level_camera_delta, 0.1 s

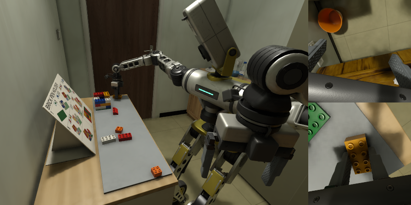R -242 501 1119, 0 100 0, 12 0 99, 30. L 177 256 228, 0 100 0, 100 0 -10, 110. Base. Camera 1331, 3 43 90, 100 -6 0

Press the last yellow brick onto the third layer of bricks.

R499479498500511500471 L500500500 B500500500
